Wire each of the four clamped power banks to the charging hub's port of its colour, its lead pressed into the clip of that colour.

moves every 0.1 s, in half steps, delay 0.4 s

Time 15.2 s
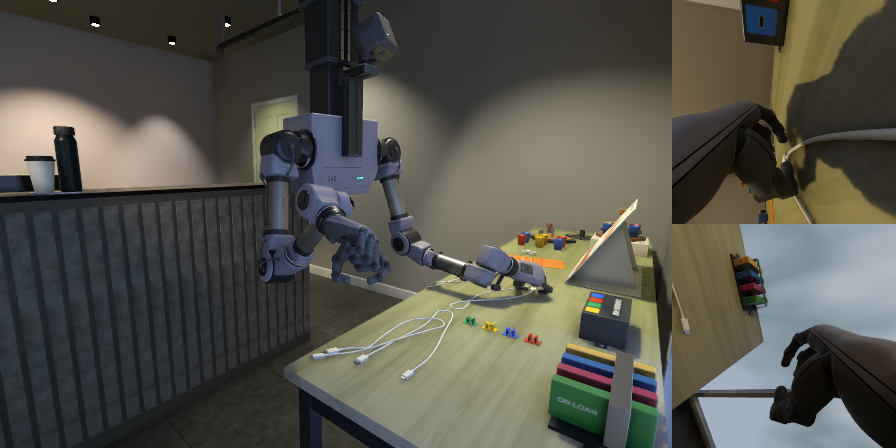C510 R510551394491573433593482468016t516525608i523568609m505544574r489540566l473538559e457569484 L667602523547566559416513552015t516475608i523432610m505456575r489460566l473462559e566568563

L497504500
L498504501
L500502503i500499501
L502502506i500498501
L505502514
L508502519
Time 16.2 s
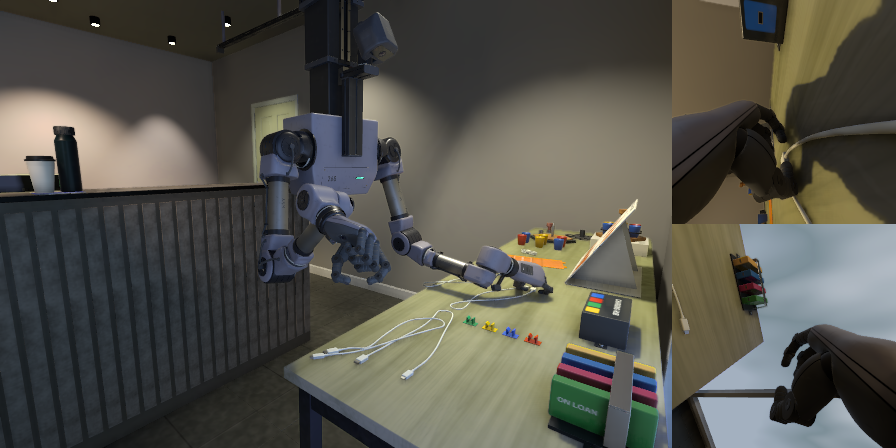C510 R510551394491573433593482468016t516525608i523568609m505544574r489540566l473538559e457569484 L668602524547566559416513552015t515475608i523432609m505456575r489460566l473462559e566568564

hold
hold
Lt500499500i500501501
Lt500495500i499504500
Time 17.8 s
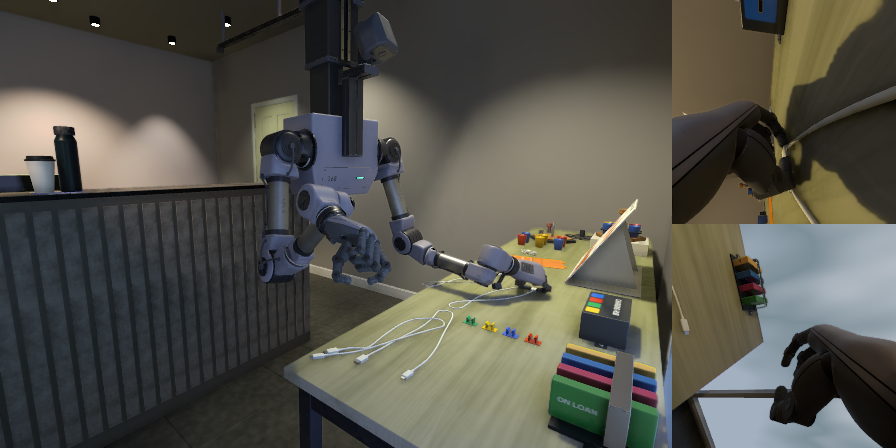C510 R510551394491573433593482468016t516525608i523568609m505544574r489540566l473538559e457569484 L669602527547566558416513553005t515468609i522440609m505456575r489460566l473462559e567568567

Li499519488m500500497r500500497
Lm500500497r500500497l500500498
Lm500500497l500500498
Lm500500497r500500497l500500498
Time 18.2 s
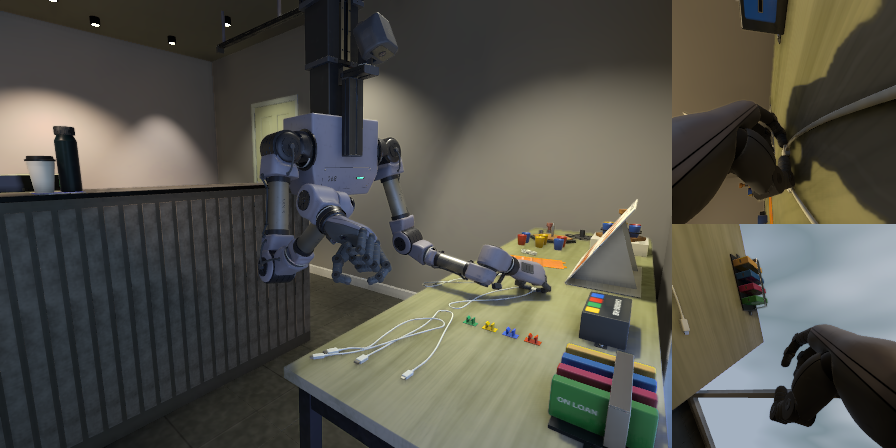C510 R510551394491573433593482468016t516525608i523568609m505544574r489540566l473538559e457569484 L669602527547566558416513553003t515466607i522441609m505456572r489460564l473462558e567568567

hold
Lm500500497r500499497l500499498
hold
Lm500500497r500499498l500499498
hold
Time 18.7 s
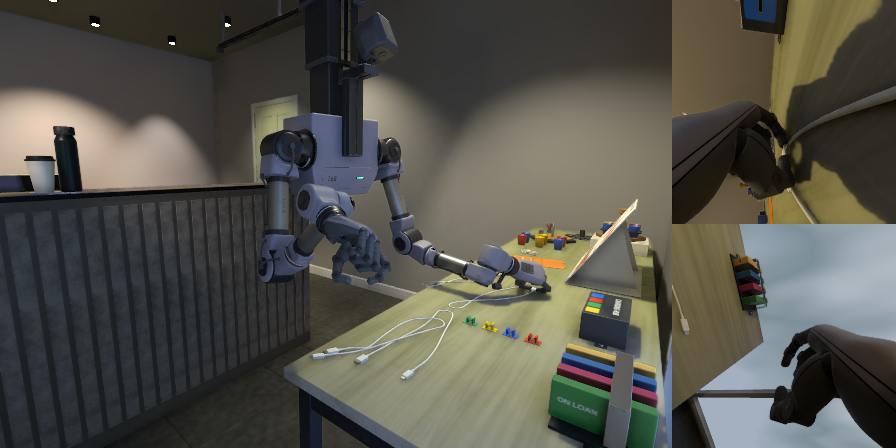C510 R510551394491573433593482468016t516525608i523568609m505544574r489540566l473538559e457569484 L669602527547566558416513553003t515466607i522441609m505456567r489460560l473462554e568568567

L495504503
L495500503502500499500m500499499r500499499l500499499
L497490502505500497500
L498466501513500491500
L500440497518500485500t503486493i499515490m500500499r500499499l500499499
L499426496522500482500t502490496i499511493
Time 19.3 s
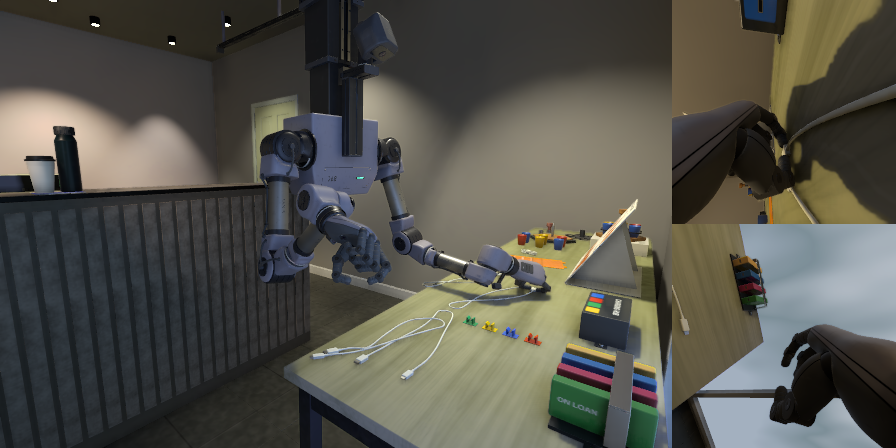C510 R510551394491573433593482468016t516525608i523568609m505544574r489540566l473538559e457569484 L669602527547566558416513553003t515466608i522441609m505456563r488459557l473461552e567568567

L498422497523500481500t501492497i499509495
L497438500520500483500i499510494
L500458500514500488500t502489496i499512493
L500480500t502490496i499511493
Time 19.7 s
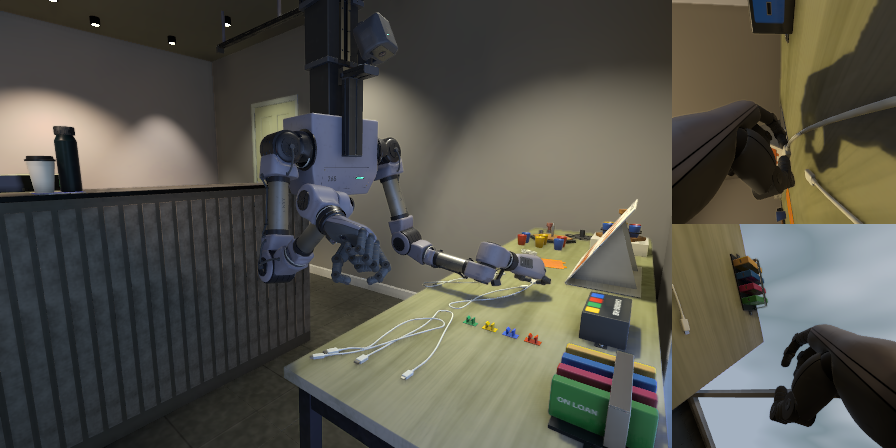C510 R510551394491573433593482468016t516525608i523568609m505544574r489540566l473538559e457569484 L669593527552556565417514555003t515466608i522441610m505455563r488457556l472460551e567568566

L500494500t502492497i499509495
hold
hold
B500499500
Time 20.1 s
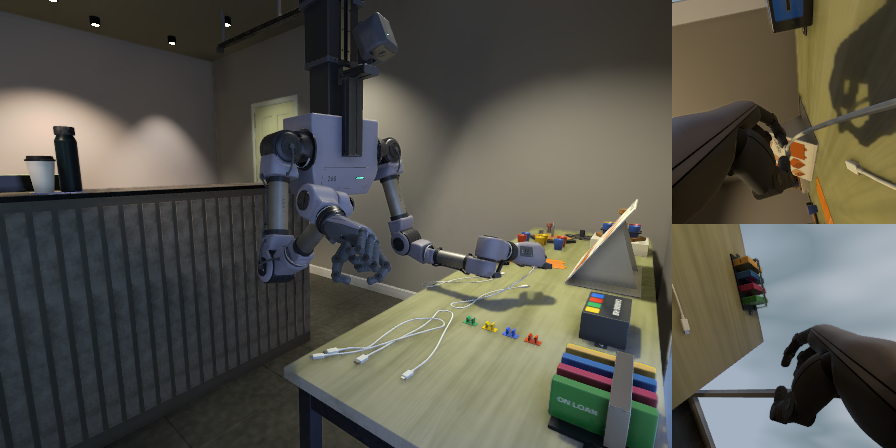C510 R510551394491573433593482468016t516525608i523568609m505544574r489540566l473538559e457569484 L669580527557542571419516557003t515466608i522441610m505455562r488457555l472459550e566568565

B500494498
B500484494
B501472489
B501460485
B501451482
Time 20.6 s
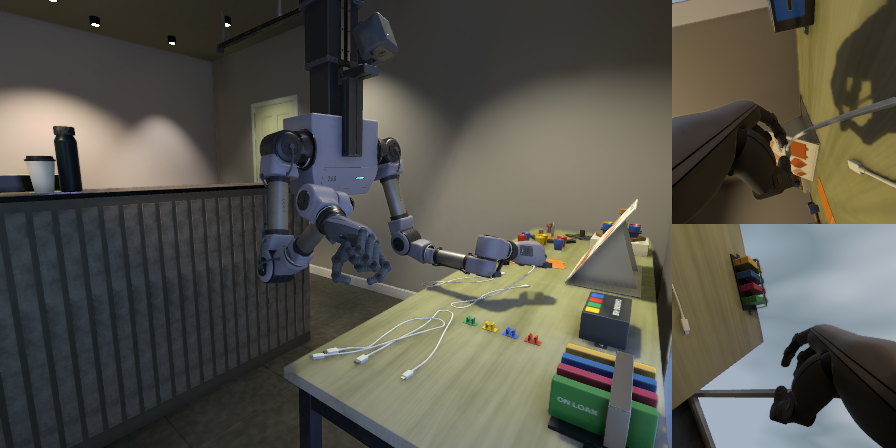C510 R510551394491573433593482468016t516525608i523568609m505544574r489540566l473538559e457569483 L669580527557541571419516556003t515467608i522441610m505455562r488457555l472459550e566568564

B501444479
B501440477
B501436475
B501434474
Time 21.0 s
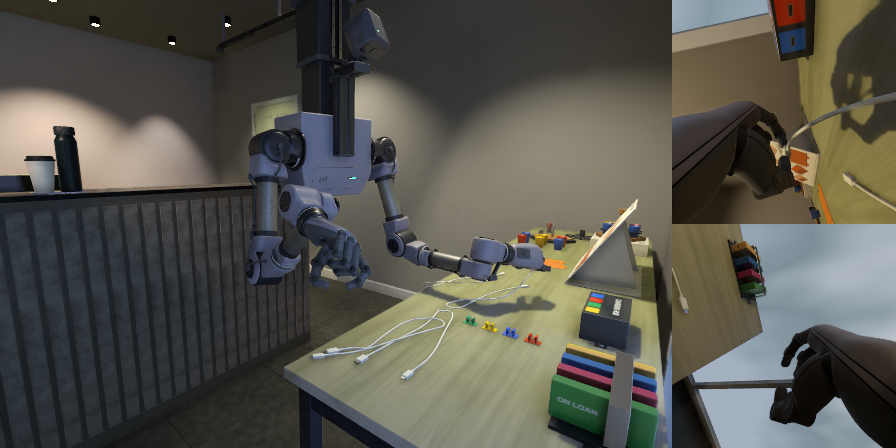C510 R497551387489573433592482465016t516525608i523568609m505544574r489540566l473538559e447569478 L660580515560541569421516559003t515467608i522441610m505455562r488457555l472459550e558568555

B501435475
B501439477
B501446480
B501453482
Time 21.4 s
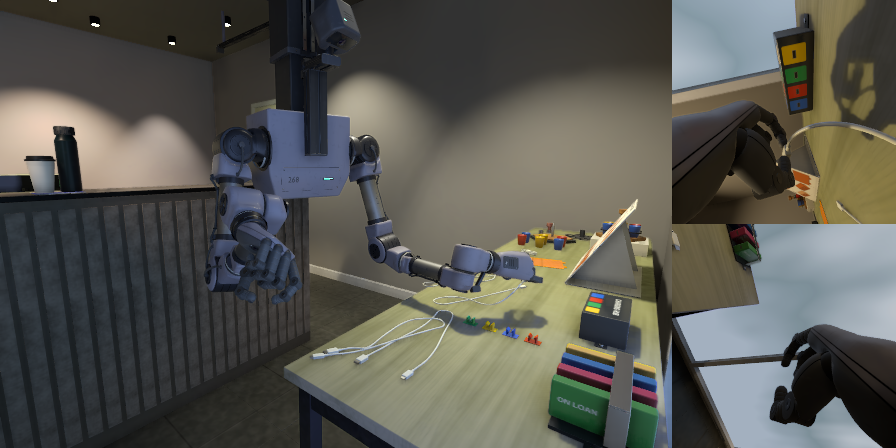C510 R466551370484573434589482459016t516525608i523568609m505544574r489540566l473538559e422569464 L638580487564541565425516564003t515467608i522441610m505455562r488457555l472459550e539568534

B501462485
B501473489
B500485494
hold
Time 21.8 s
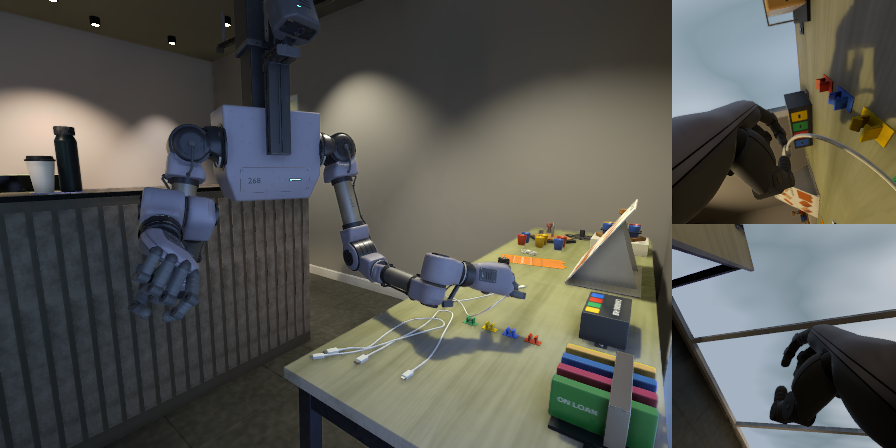C510 R433551355480573435586482453016t516525608i523568609m505544574r489540566l473538559e396569453 L612580460568542560430516569003t515467608i522441610m505455562r488457555l472459550e517568514

hold
hold
hold
hold
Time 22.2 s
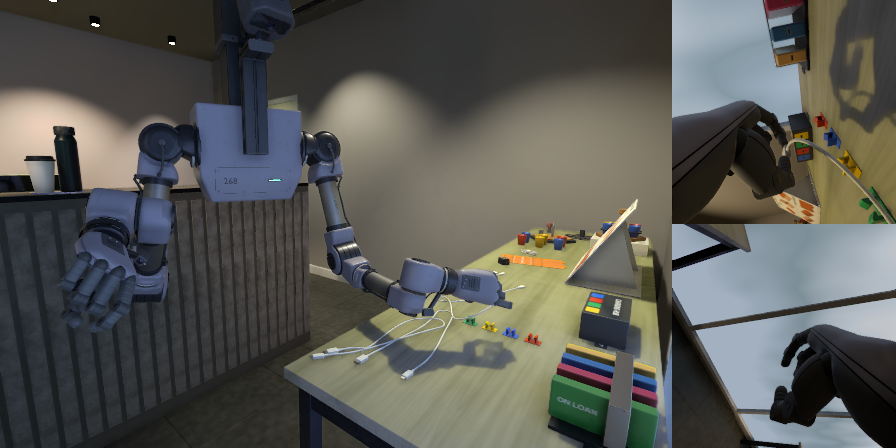C510 R416551349477573436585482450016t516525608i523568609m505544574r489540566l473538559e383569448 L599580447570542558432516572003t515467608i522441610m505455562r488457555l472459550e506568505

hold
hold
L487496502502496499500
L469490505503492498500t501493497i499510494
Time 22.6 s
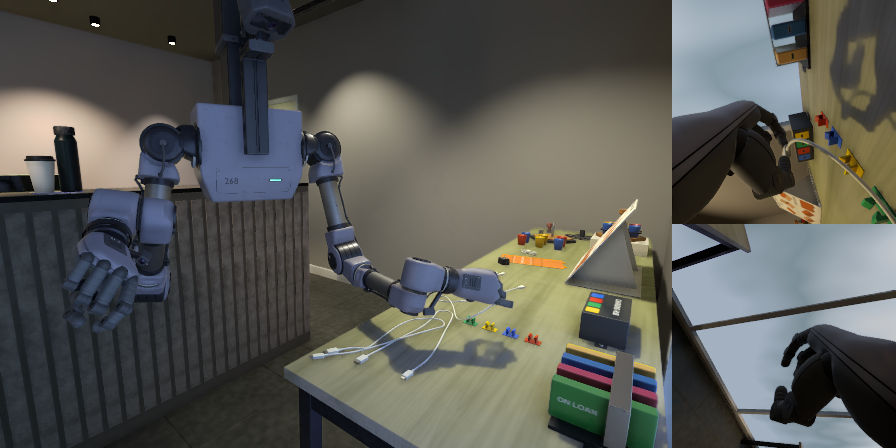C510 R417551350477573436585482450016t516525608i523568609m505544574r489540566l473538559e383569448 L600580448571541558432516572003t515467608i522441610m505455562r488457555l472459550e506568505

L445484509504486495500
L429480511505482494500
L438484502505480494500t502491497i499510493
L465490488504482495500t502489496i499512492m500500501
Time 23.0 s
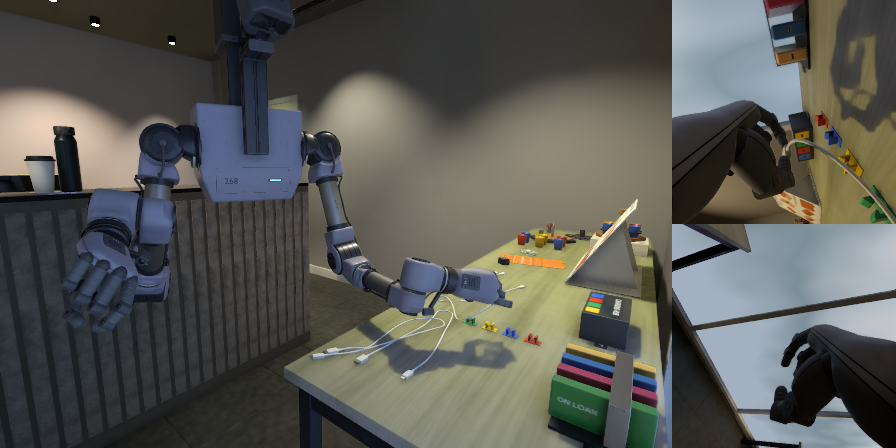C510 R417551350477573436585482450016t516525608i523568609m505544574r489540566l473538559e383569448 L599580448570541558431516571003t515467608i522441610m505455562r488457555l472459550e506568505

L510502466502490496500t502487495i499514491
L545516449502496499500t502488495i499513492
L563522441t502491497i499510494m500499499
L571524438t502489496i499512492m500500499
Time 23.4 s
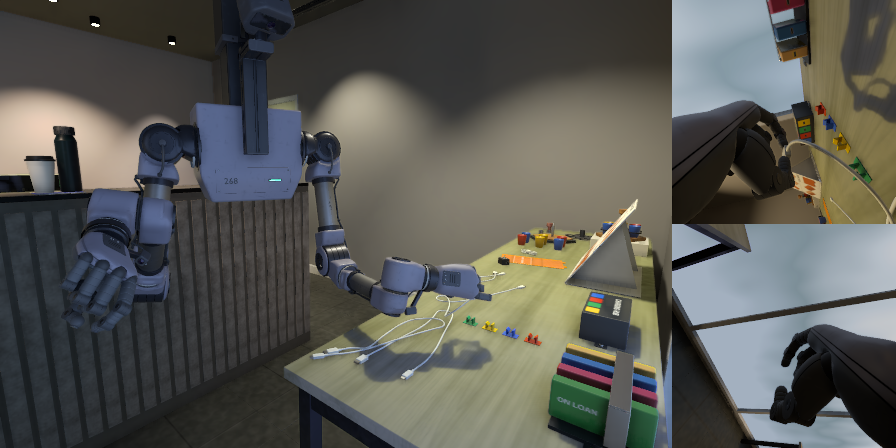C510 R417551350477573436585482450016t516525608i523568609m505544574r489540566l473538559e383569448 L585576450564536568424517563004t515467608i522442609m505455562r488457555l472459550e496569501

L569526449498500501500t502487495i499514491
L570528463497500502500t503485493i499516489
L567528492495502503500t503483492i499517488m500500501
L562528515493502507500t503481491i498519487
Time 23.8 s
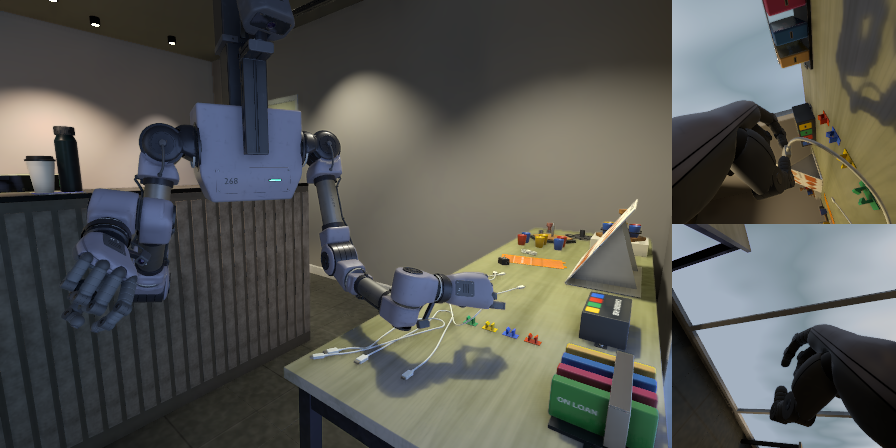C510 R417551350477573436585482450016t516525608i523568609m505544574r489540566l473538559e383569448 L592578441561534571421517559004t515467608i522442609m505455563r488457555l472459550e504565490

L556530531491502509500
L555530537490502507500t503480490i498520486
L549528534490500507500
L542526532491500509500t503482492i499518487
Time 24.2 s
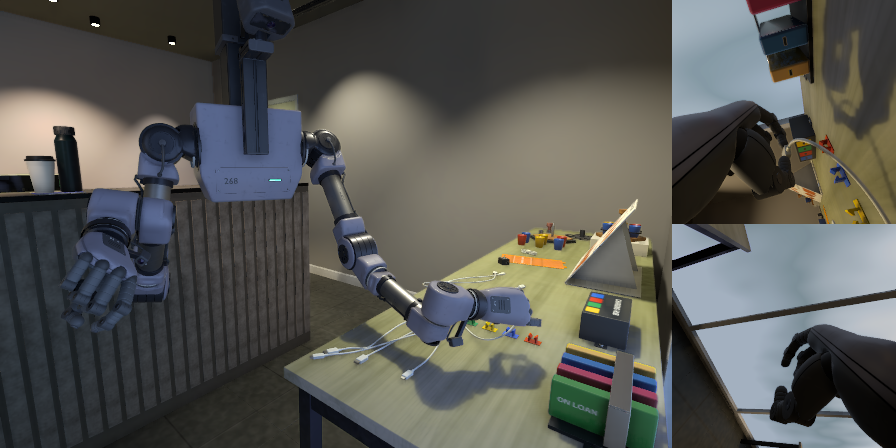C510 R417551349477573436585482450016t516525608i523568609m505544574r489540566l473538559e383569448 L607584433560536571421517559003t515467608i522442609m505455562r488457555l472459550e516556480

L531522527491500509500t503485493i499516489m500500499
L524518524491500509500t502490496i499512492
L515514518492502506500t502492497i499511493
L510508510493502505500
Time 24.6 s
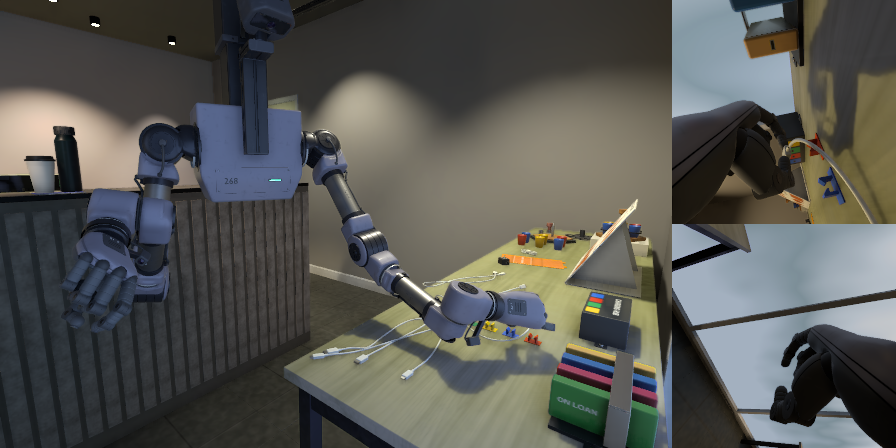C510 R417551350477573436585482450016t516525608i523568609m505544574r489540566l473538559e383569448 L619591440558543569420516558003t515467608i522442610m505455563r488457555l472459550e523555484

L503506505497500502500
hold
hold
hold
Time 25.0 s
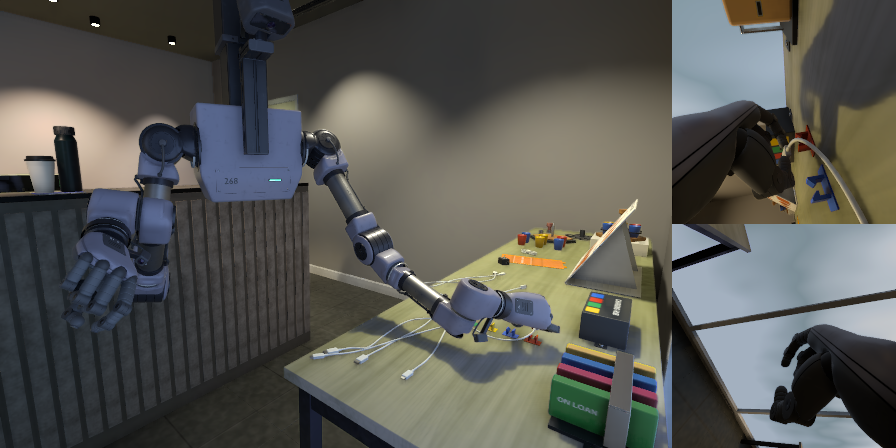C510 R417551350477573436585482450016t516525608i523568609m505544574r489540566l473538559e383569448 L624595445556551566419515557003t515467608i522442610m505455562r488457555l472459550e526555487

hold
hold
hold
L500500500497498502500
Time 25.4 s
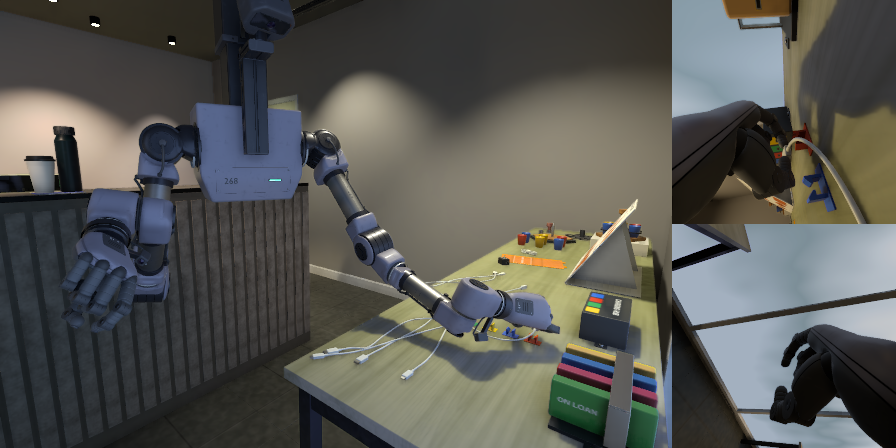C510 R417551350477573436585482450016t516525608i523568609m505544574r489540566l473538559e383569448 L625596446556552565419515557003t515467608i522442610m505455562r488457555l472459550e527555488

L501500502493494507500
L501502502490490510500
L501506502488488511500
L500512503490490507500
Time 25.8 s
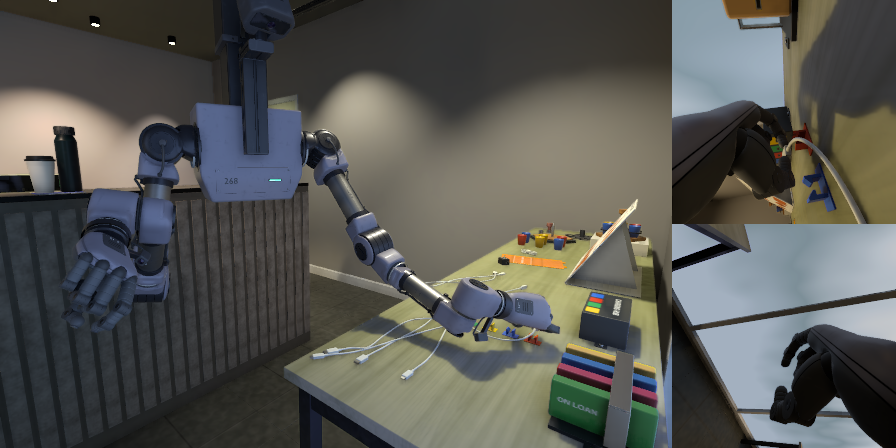C510 R417551350477573436585482450016t516525608i523568609m505544574r489540566l473538559e383569448 L625596446556552565419515557003t515467608i522442610m505455562r488457555l472459550e527555488

L501514502493494505500
L500518500
L500518500
L500512503
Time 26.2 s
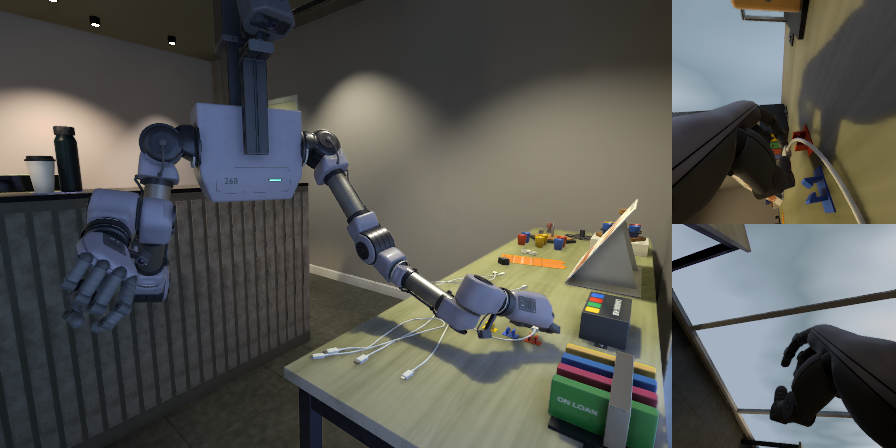C510 R417551350477573436585482450016t516525608i523568609m505544574r489540566l473538559e383569448 L625597446548560564415514551003t515467608i522442610m505455562r488457555l472459550e528554486

L500510507t502489496i499512492m500500501
L506506515t503487495i499514491
L510502525500502500500t504485493i499516489
L512496538500508500500t505483492i499518487
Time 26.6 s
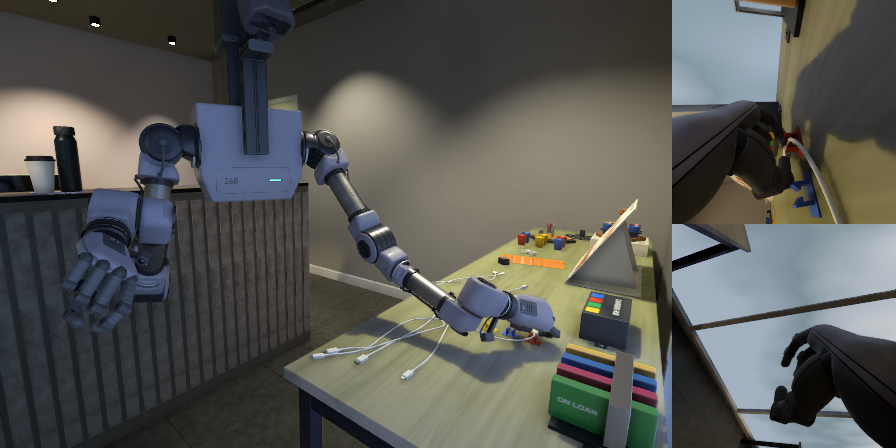C510 R417551350477573436585482450016t516525608i523568609m505544574r489540566l473538559e383569448 L625600446545563564413514548003t515467608i522442610m505455562r488457555l472459550e528553485

L513488547502514499500t503488495i499514491m500500499
L515486553502522499500t502492497i499511493
L515484556500528500500
L514486554500532500500t502489496i499512492
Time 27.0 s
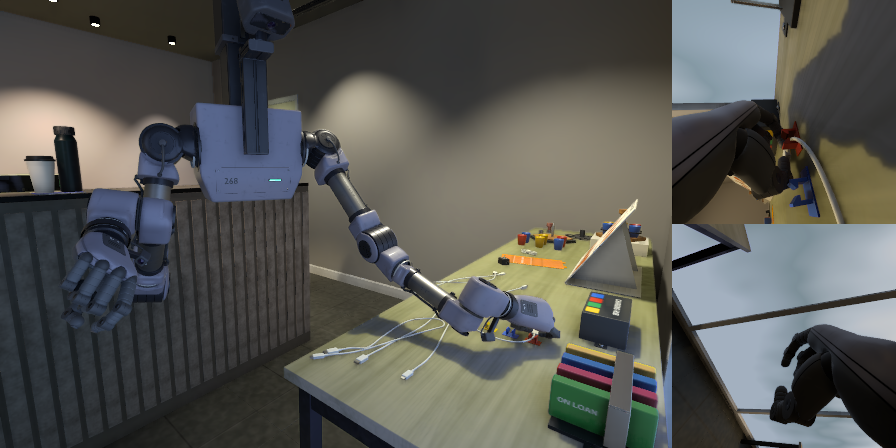C510 R417551350477573436585482450016t516525608i523568609m505544574r489540566l473538559e383569448 L626601449545563563413513548003t514467608i522442610m505455563r488457555l472459550e529553487

L515488548499532498500t502487495i499514491
L511492536499526498500t503485493i499516489m500500501
L506496523500516500500t503483492i499517488
L504498509500508500500t504481490i499519486
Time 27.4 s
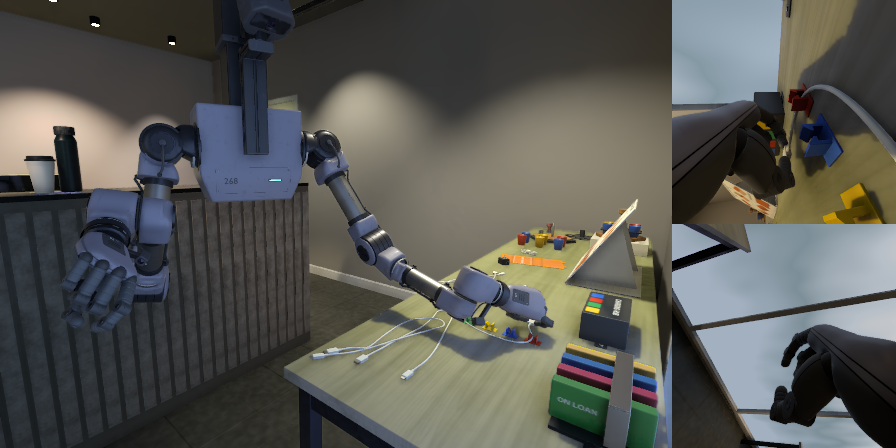C510 R417551350478573436585482450016t516525608i523568609m505544574r489540566l473538559e383569448 L629598459554563556422513561003t515467609i522442610m505455562r488457555l472459550e529560505

Lt504480490
L500500500
hold
hold
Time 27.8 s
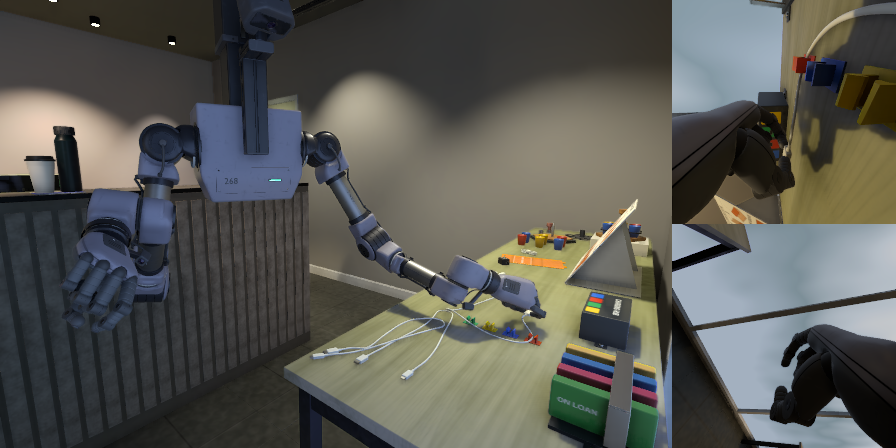C510 R417551350478573436585482450016t516525608i523568609m505544574r489540566l473538559e383569448 L632596467564563545435513575003t515467609i522442610m505455563r488457555l472459550e531560522

hold
hold
hold
hold
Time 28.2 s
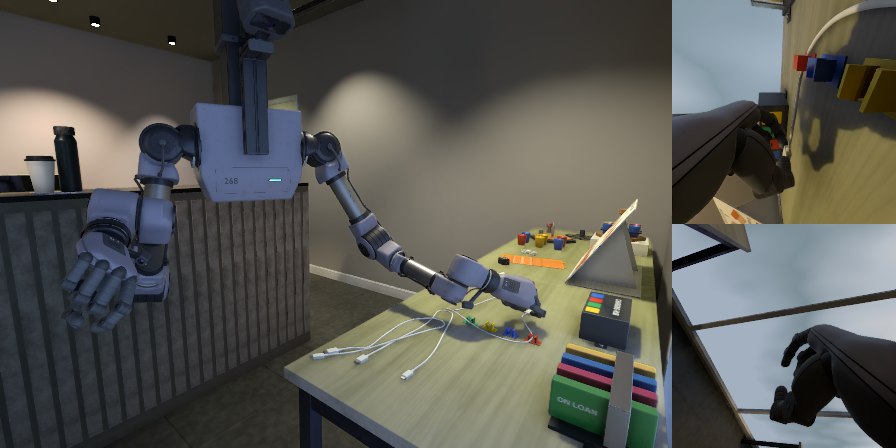C510 R417551350477573436585482450016t516525608i523568609m505544574r489540566l473538559e383569448 L632596467564563544436514575003t515467609i522442610m505455563r488457555l472459550e531560523

hold
hold
hold
hold
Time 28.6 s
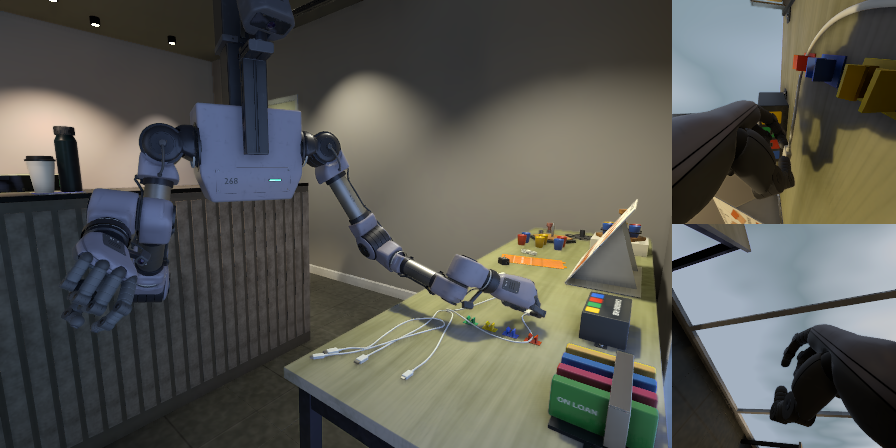C510 R417551350477573436585482450016t516525608i523568609m505544574r489540566l473538559e383569448 L632596467564563544435514575003t515467609i522442610m505455563r488457555l472459550e531560523

hold
hold
hold
hold
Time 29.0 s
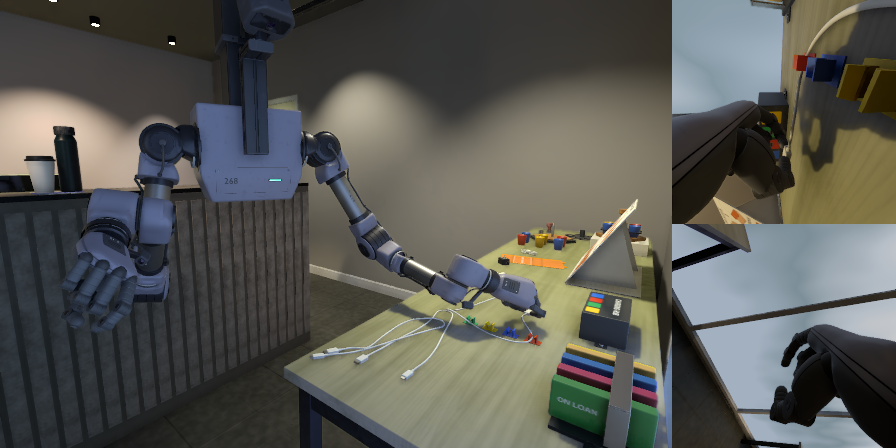C510 R417551350477573436585482450016t516525608i523568609m505544574r489540566l473538559e383569448 L632596467564563544435514575003t515467609i522442610m505455563r488457555l472459550e531560523

hold
hold
hold
hold
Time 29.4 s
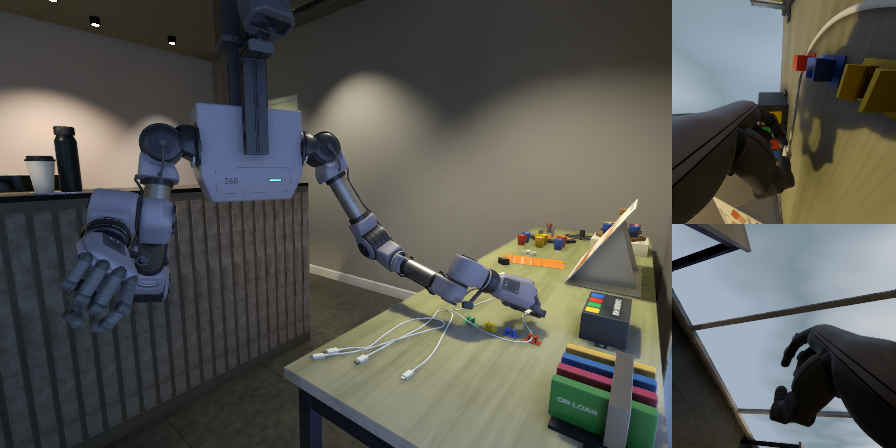C510 R417551350477573436585482450016t516525608i523568609m505544574r489540566l473538559e383569448 L632596467564563544435514575003t515467609i522442610m505455563r488457555l472459550e531560523

hold
B497503498
B492507494
B486513489
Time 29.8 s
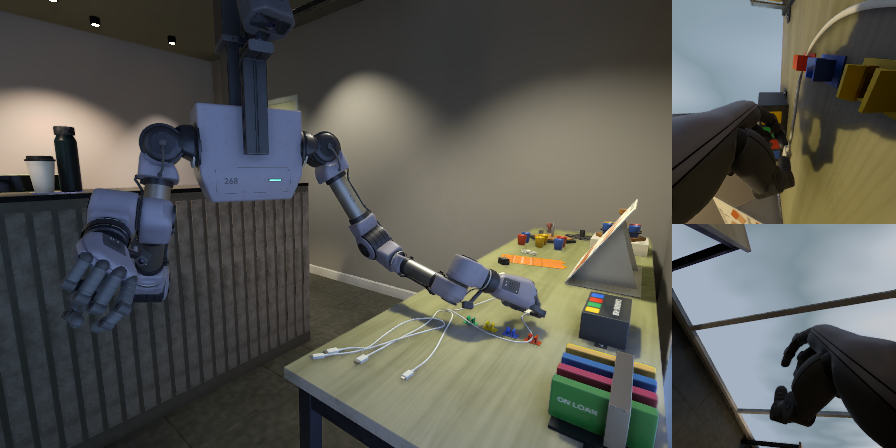C510 R417551350477573436585482450016t516525608i523568609m505544574r489540566l473538559e383569448 L632596467564563544435514575003t515467609i522442610m505455563r488457555l472459550e531560523

B480518484
B475522480
B470527476
B466531473
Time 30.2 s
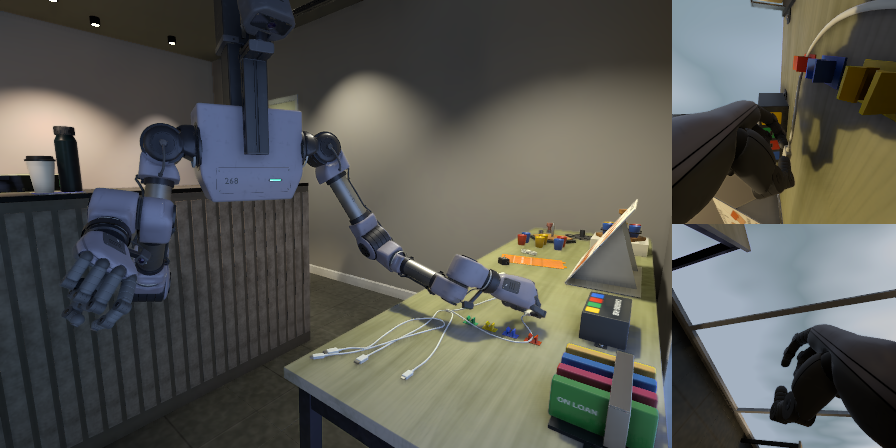C510 R416550351477573436584482449016t516525608i523568609m505544574r489540566l473538559e383569450 L632596467565563543436514576003t515467609i522442610m505455563r488457555l472459550e531560524

B462535469
B459539466
Lt504482491i499518487 B456542463
L501500502t503487494i499514490m500500499 B453544461
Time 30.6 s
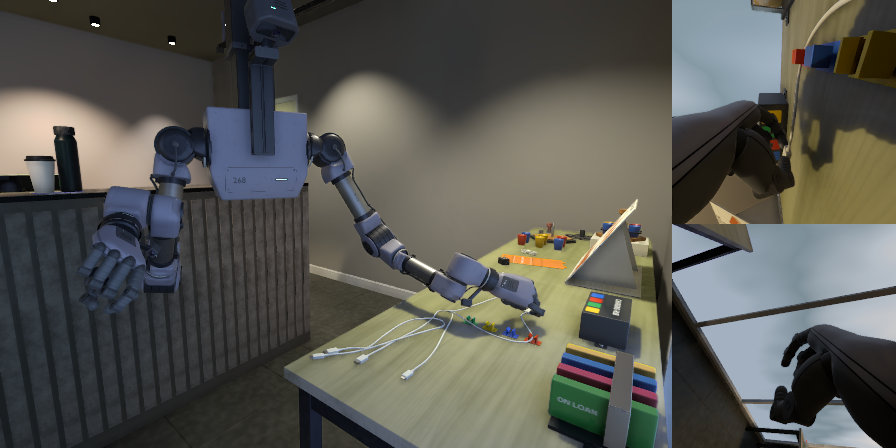C510 R411551366473573437581482444016t516525608i523568609m505544574r489540566l473538559e384569467 L633596469567563540440514579003t515467609i522442610m505455563r488457555l472459550e536560532

Lt503492496i499511493 B451546460
B448549458
B447550457
Lt502490496 B449549457
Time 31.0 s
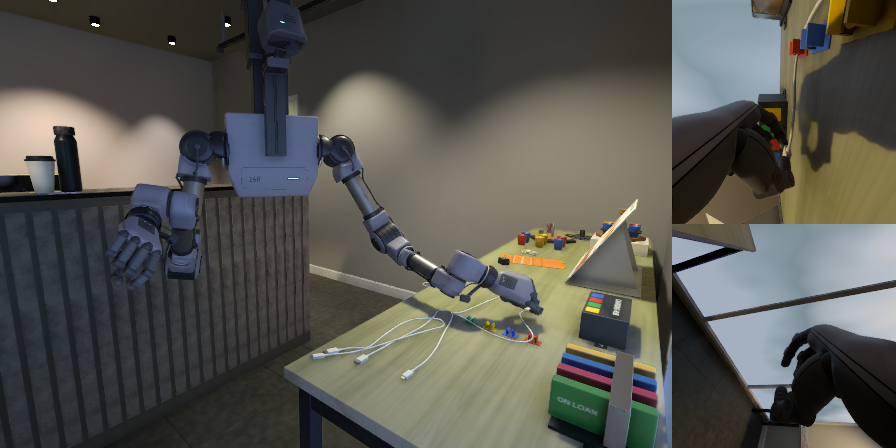C510 R404551393467573440575482436016t516525608i523568609m505544574r489540566l473538559e387569495 L636596472571563533449514585003t515467609i522442610m505455563r488457555l472459550e545560544

Lt501491497i499510494 B448549457
Lm500500501 B450547459
B451546460
B452545460
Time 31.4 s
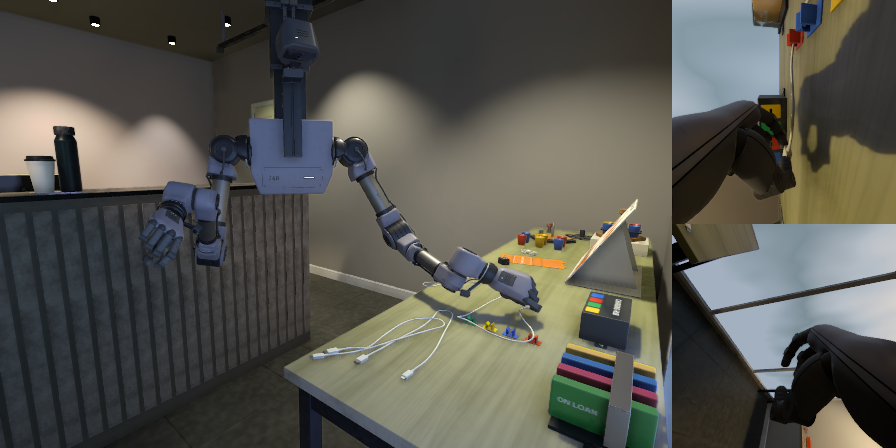C510 R400551426460573445567482428016t516525608i523568609m505544574r489540566l473538559e395569530 L639596477574562524460513590004t516467608i522442609m505455562r488457555l472459550e558560559

Lt502489496i499511493 B455543462
Lt502487495i499513492 B459539466
Lt502491497i499510494 B461536469
Lt502490496i499511493 B465531472
